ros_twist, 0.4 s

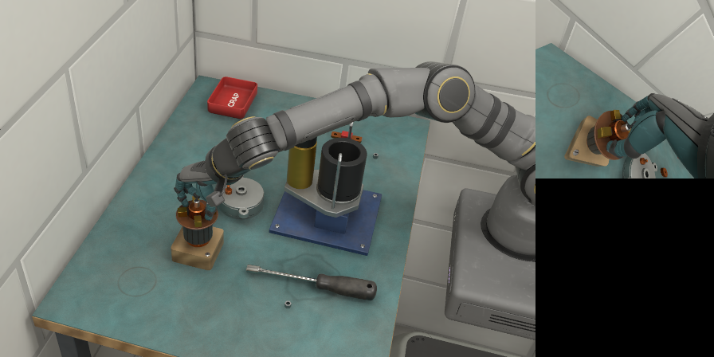R 629 210 110, 0 -1 -100, 94 -35 0, 25, tips 13 13 105, 13 66 105, 5 37 62. Base. Camera 320 977 901, 18 -73 -66, -96 -27 4

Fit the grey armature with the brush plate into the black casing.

twist: {linear: {x: 0.000, y: -0.002, z: 0.001}, angular: {x: 0.00, y: 0.00, z: 0.00}}
gripper: {position: 0.017}
thumb: {thumb_x: 0.000, thumb_y: 0.016, thumb_z: 0.000}
index: {index_x: -0.003, index_y: -0.013, index_z: 0.000}
middle: {middle_x: 0.000, middle_y: 0.000, middle_z: 0.000}
cmd_vel: {linear: {x: 0.000, y: 0.000}, angular: {z: 0.000}}
